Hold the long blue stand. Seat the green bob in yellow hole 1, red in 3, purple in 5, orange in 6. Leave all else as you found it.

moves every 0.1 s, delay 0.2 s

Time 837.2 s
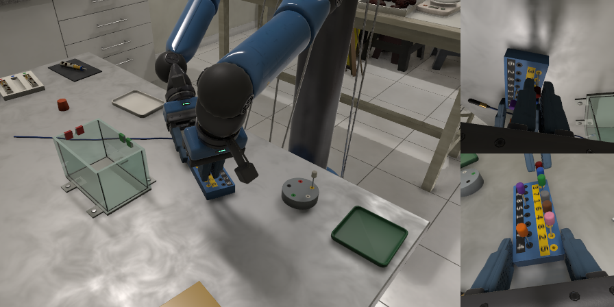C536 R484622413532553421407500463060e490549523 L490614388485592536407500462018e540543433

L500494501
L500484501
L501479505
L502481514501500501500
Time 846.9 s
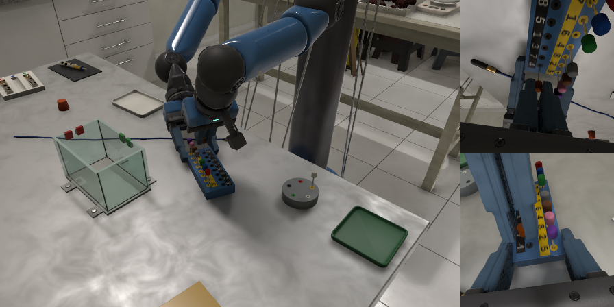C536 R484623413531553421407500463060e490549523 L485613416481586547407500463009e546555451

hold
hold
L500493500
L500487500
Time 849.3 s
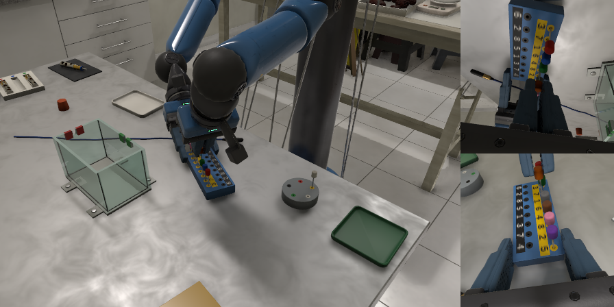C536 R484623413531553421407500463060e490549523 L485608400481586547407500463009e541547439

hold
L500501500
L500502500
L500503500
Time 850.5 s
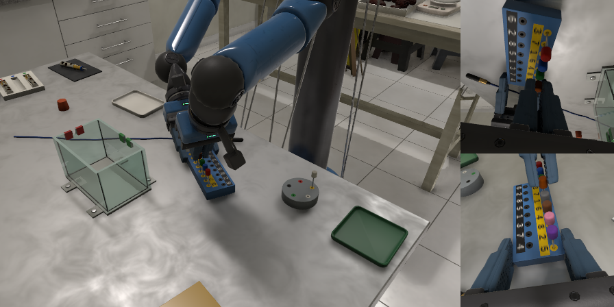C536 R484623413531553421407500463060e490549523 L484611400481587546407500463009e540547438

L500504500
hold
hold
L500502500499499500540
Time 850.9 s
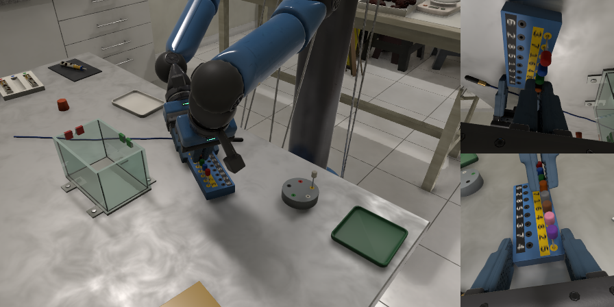C536 R484623413531553421407500463060e490549523 L484612400481586547407500463009e540546438

L500502500500499500540
L500501500500500500540
L500501500500500500540
L500500501500500500540
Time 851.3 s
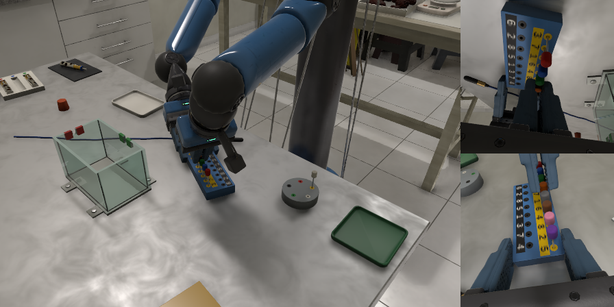C536 R484623413531553421407500463060e490549523 L484613400481586546407500462009e540546438

L500499501500500500532
hold
hold
L501499500498500499518
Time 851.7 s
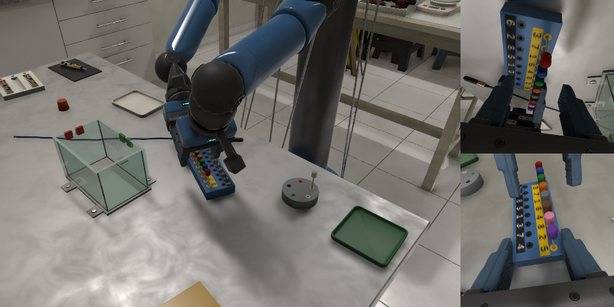C536 R484623413532553421407500463060e490549523 L484613400481586547407500462061e540546438

L501498499496500498500
L502499500492500497500
L503500501488500495500
L504502503486500494500
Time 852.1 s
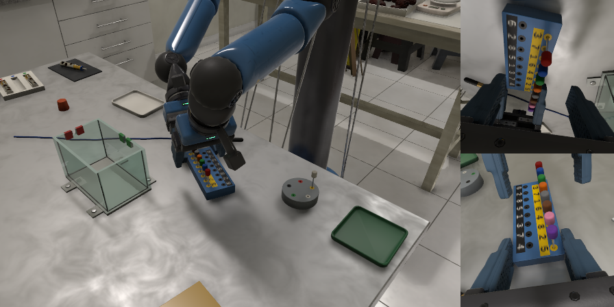C536 R484623413532553421407500463060e490549523 L485612400483589543407500462079e540547439

L504504503485500494500
L505506504484500493500
L505505504484500493500
L505504503485500493500
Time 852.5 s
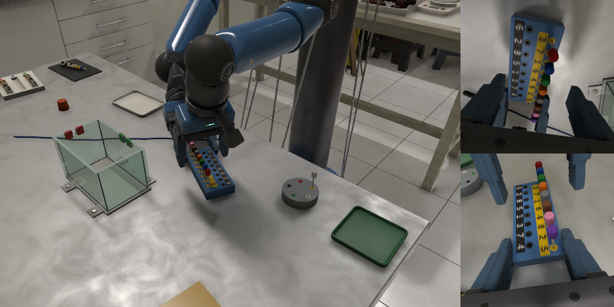C536 R484623413531553421407500463060e490549523 L486614401491597522407500462079e542553448

L504504502485500494500
L504503501487500495500
L503501501491500496500
L501500501495500498500
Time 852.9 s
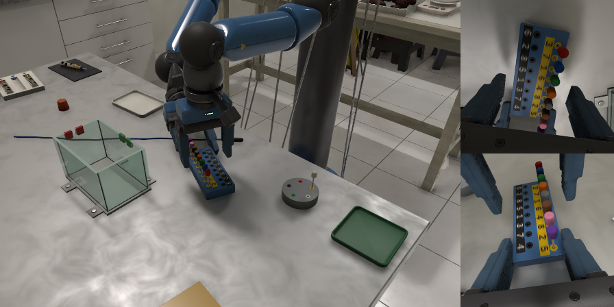C536 R484623413532553421407500463060e490549523 L488616402500600499407500462079e545557458

L500500500
hold
L501500500500500499500
hold
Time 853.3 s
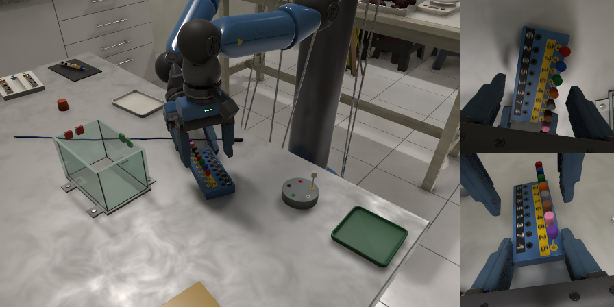C536 R484622413531553421407500463060e490549523 L489616402503600492407499462079e546558461

hold
R500499501500500500514 L500504501
R500498501500500500534 L500509500
R499493503 L500514500
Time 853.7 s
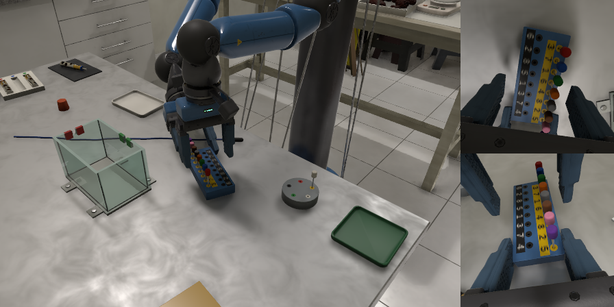C536 R484622413531553421407500463060e490549523 L489616402504600492407500462079e546558461

R498487507 L500516500
R496480511 L500514501
R494475514 L500509501500500501460
R493469516 L500504501500500500460
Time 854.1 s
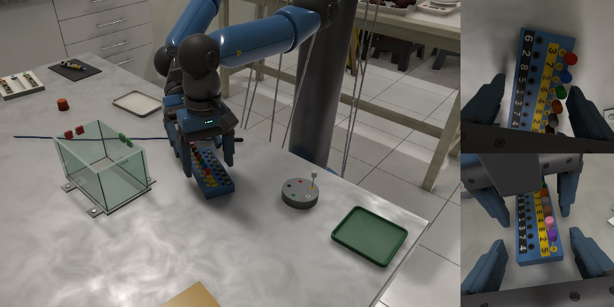C536 R484619415531554422407500463087e491552527 L489623402504600492407500462079e546558460

R494468517 L501501500499500500460
R495474513
R497483508 L500500500500500500500
R499492503 L500500500501500500460
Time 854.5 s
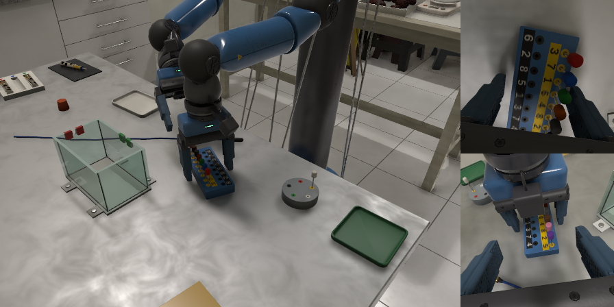C536 R481607422531553421407500463094e494558539 L489625402503600492407500462079e546558460

L500500500500500500490
R499499499 L500500500500500500490
L500500500500500500490
hold
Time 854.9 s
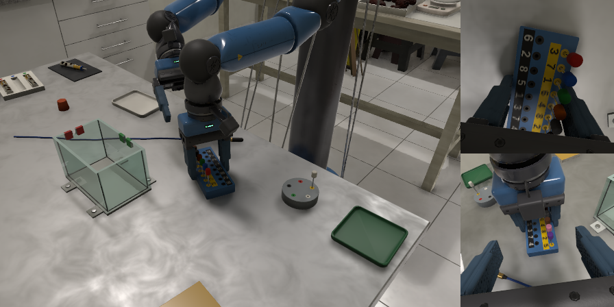C536 R480602424531553422407500463094e494559542 L489625402503600491407500462060e546558461

hold
hold
hold
hold
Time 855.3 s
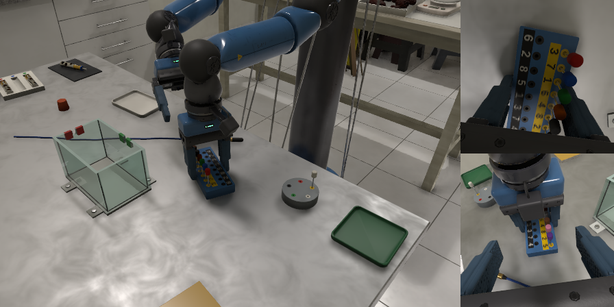C536 R480602424532553421407500463094e494559542 L489625402503600491407500462060e546558461

hold
L500501500
R500501500 L500501499
hold
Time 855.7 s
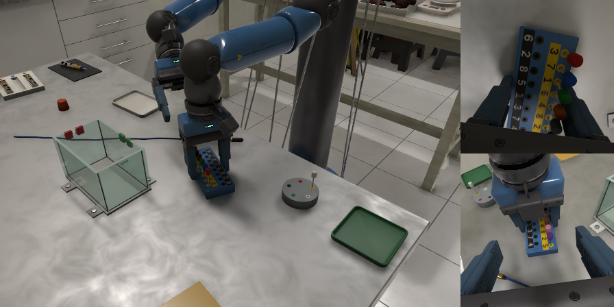C536 R480602424532553421407500463094e494559542 L489625402503600491407500462060e546558461

R500500500
hold
hold
L503500495
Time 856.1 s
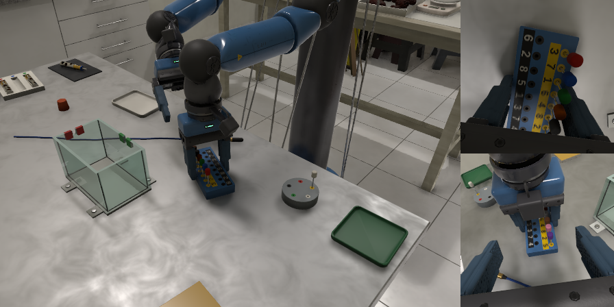C536 R480602424531553421407500463094e494559542 L489625402503600491407500462060e546558460

L506500488500501500500
L509500480501502500500
L512500474501502500500
L515500469500502500500
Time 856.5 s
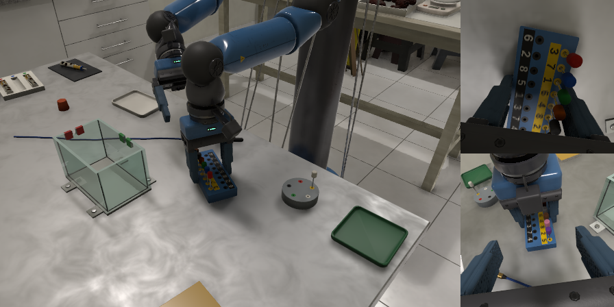C536 R480602424532553421407500463094e494559542 L491625399503600492407500463060e546558459

L516500466500503500500
L516500465500503500500
L516500466500502500500
L517500466500502500500
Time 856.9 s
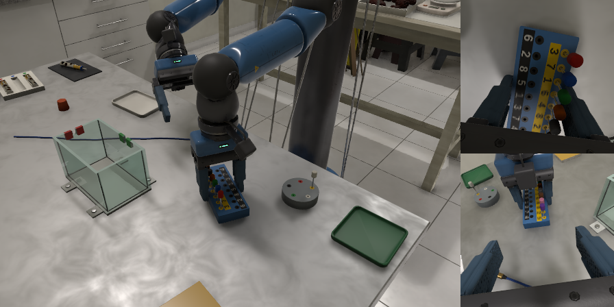C536 R480602424531553421407500463094e494559542 L497625385503600492406500467060e545555452

L516500466499502500500
L516500466499502500500
L516500466499503500500
L515500468500503500500
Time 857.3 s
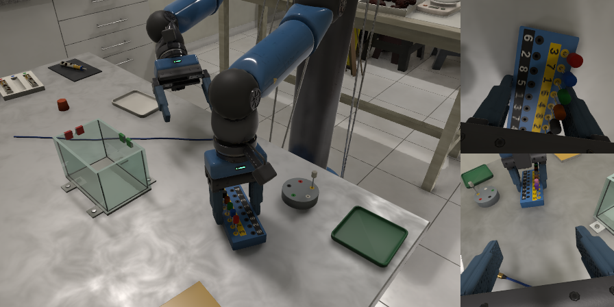C536 R480602424531553421407500463094e494559542 L504625370502600492405500470060e544550442

L513501471500502500500
L510501478499502500500
L507501486
L504501492
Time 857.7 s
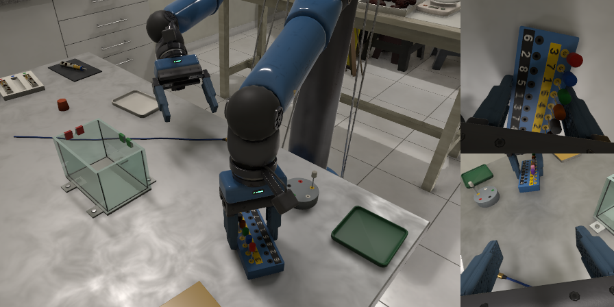C536 R480602424531553421407500463094e494559542 L509625357502600492404500473060e543542429

hold
hold
hold
L500501500499500500514
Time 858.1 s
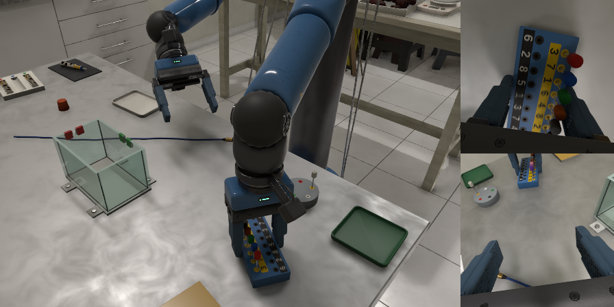C536 R480602424532553421407500463094e494559542 L511625353502600492403500474060e543538425

hold
hold
hold
hold
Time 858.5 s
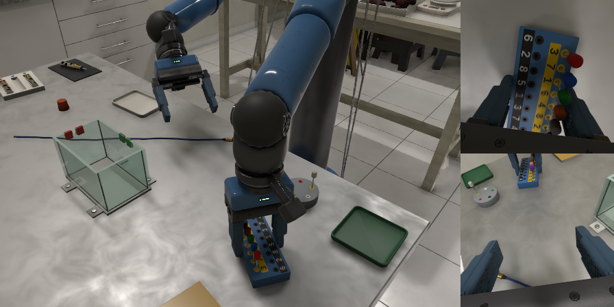C536 R480602424532553421407500463094e494559542 L511625353502600492403500474060e543538425

hold
L499496500500500500520
L499490500
L500481501
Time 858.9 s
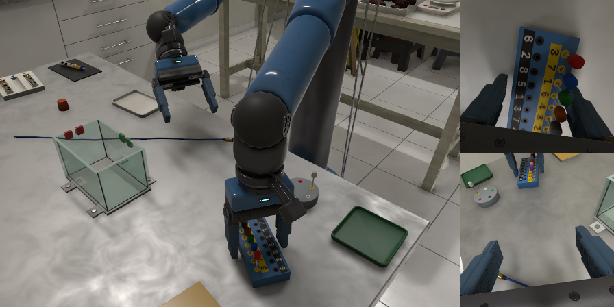C536 R480603424532553421407500463094e494559542 L511625353502600492403500474081e543539426

L500471501
L501463503
L504458507
L507460512
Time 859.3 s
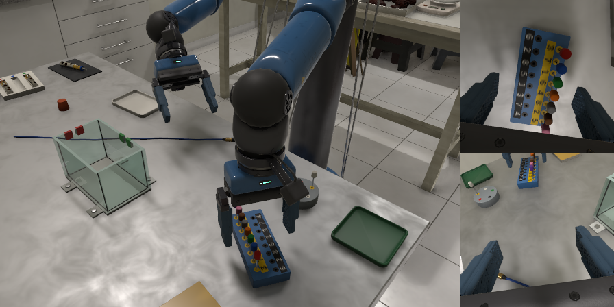C536 R480603424532553421407500463094e494559542 L511615353502600491403500474094e544542429

L510466516
L510474516
L507482512
L504490507
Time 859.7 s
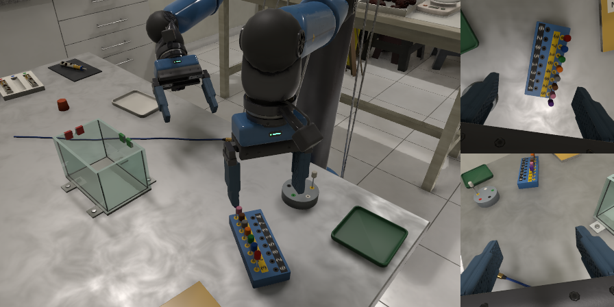C536 R480603424532553421407500463094e494559542 L514599359502600491403499474094e547547435

hold
hold
hold
hold
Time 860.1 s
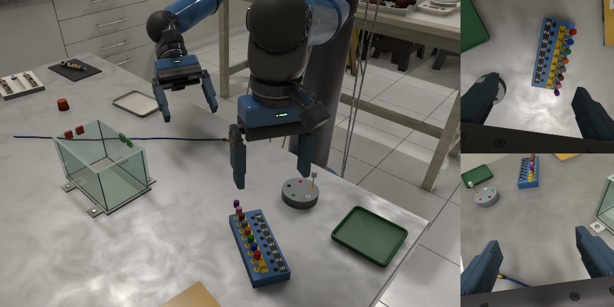C536 R480602424532553421407500463094e494559542 L516595362502600492403500474094e549549438

hold
hold
hold
hold
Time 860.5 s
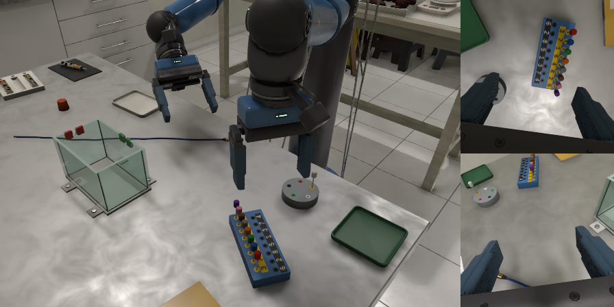C536 R480602424532553421407500463094e494559542 L516595362502600492403500474094e549549438

hold
hold
hold
hold
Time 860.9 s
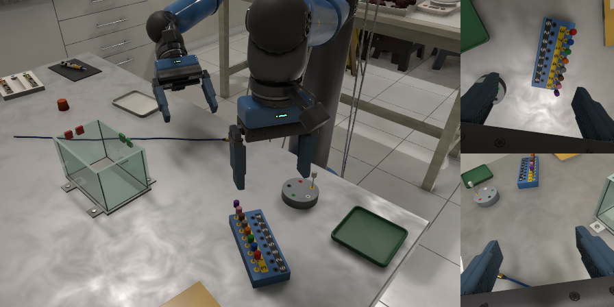C536 R480603424532553421407500463094e494559542 L516595361502600492403500474094e549549438

done
